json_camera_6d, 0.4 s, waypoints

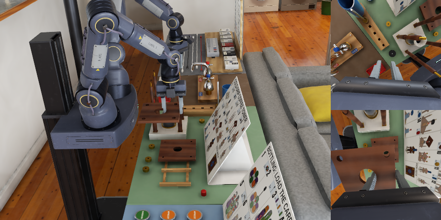R 30 2 1500, 8 88 46, 99 -3 -11, 53. L 59 -210 1849, 6 89 46, -70 37 -61, 27. Base. Camera 933, -7 -88 -46
{"right": {"position": [0.030, 0.002, 1.500], "rotation": [0.084, -0.465, 0.881, 0.993, -0.029, -0.110], "gripper": 0.053}, "left": {"position": [0.059, -0.210, 1.849], "rotation": [0.712, 0.280, -0.643, -0.699, 0.368, -0.613], "gripper": 0.027}, "base": [0.000, 0.000, 0.000]}

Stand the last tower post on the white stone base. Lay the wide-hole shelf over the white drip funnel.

{"right": {"position": [0.003, -0.106, 1.555], "rotation": [0.089, -0.469, 0.879, 0.993, -0.022, -0.112], "gripper": 0.043}, "left": {"position": [0.062, -0.215, 1.938], "rotation": [0.975, 0.041, -0.218, -0.211, 0.464, -0.860], "gripper": 0.027}, "base": [0.000, 0.000, 0.000]}
